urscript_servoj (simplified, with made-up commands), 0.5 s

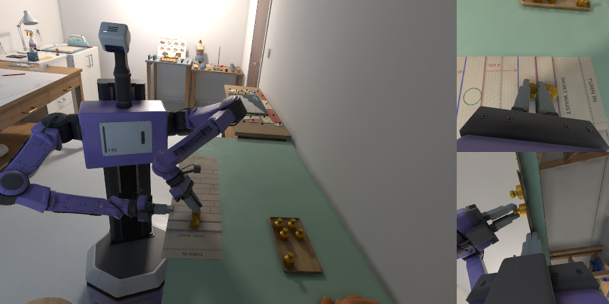R joints 72 29 62 116 117 -40 -124, 365 133 4, 30 95 0, 0 0 -100, 0. L joints 127 34 50 127 48 108 110, 438 217 55, 30 53 -79, 87 -50 0, 17. Torso joints 612. Base. Camera 1222 -43 715, -81 37 -45, 37 92 11
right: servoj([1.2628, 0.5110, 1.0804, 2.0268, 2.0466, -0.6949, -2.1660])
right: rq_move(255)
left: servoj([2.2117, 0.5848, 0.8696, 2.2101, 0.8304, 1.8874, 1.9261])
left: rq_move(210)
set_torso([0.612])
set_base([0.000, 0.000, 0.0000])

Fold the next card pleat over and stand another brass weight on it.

right: servoj([1.2624, 0.5122, 1.0804, 2.0273, 2.0483, -0.6949, -2.1657])
left: servoj([2.1922, 0.5678, 0.8752, 2.2099, 0.8222, 1.8886, 1.9525])
left: rq_move(255)
set_base([0.000, 0.000, -0.0002])
